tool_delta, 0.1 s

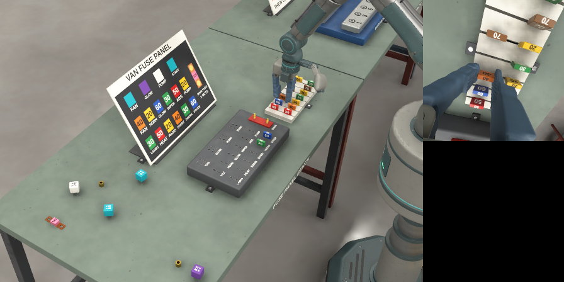R 288 1314 1701, 0 100 0, 85 0 -53, 27. Base. Camera 1346, 0 67 74, 100 0 0

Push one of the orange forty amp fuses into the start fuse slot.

R498500477500500500473
